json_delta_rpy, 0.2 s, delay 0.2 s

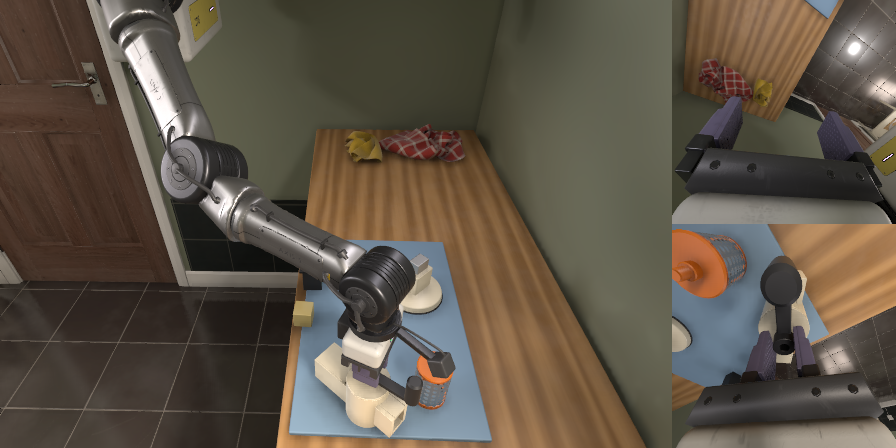R 457 -699 130, 0 0 -100, -43 -90 0, 25. L 495 2 559, -2 -15 -99, -96 -28 7, 94. Camera 412 -1063 679, -1 79 -61, 100 2 0

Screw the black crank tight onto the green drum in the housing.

{"right": {"position": {"x": 0.9, "y": -0.5, "z": 1.0}, "grip": 0.00}}
